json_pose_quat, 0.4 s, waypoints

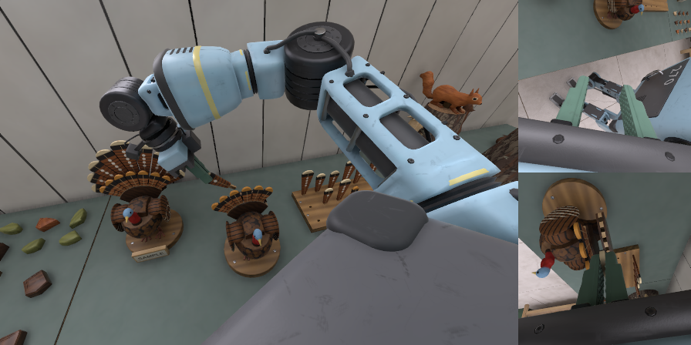R 497 -181 259, -19 -40 -90, 91 -42 -1, 5. L 329 257 410, 0 -70 -71, -72 -49 48, 37. Base. Head -40 42. Camera 146 -54 581, 57 -48 -66, -64 -77 0
{"right": {"position": [0.497, -0.181, 0.259], "rotation": [0.119, 0.820, 0.526, -0.191], "gripper": 0.005}, "left": {"position": [0.329, 0.257, 0.410], "rotation": [0.349, 0.851, -0.363, 0.151], "gripper": 0.037}, "base": [0.000, 0.000, 0.000], "head": [-0.697, 0.725]}

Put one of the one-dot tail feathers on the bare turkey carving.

{"right": {"position": [0.520, -0.122, 0.209], "rotation": [0.169, 0.798, 0.513, -0.267], "gripper": 0.000}, "left": {"rotation": [0.349, 0.850, -0.363, 0.151]}}
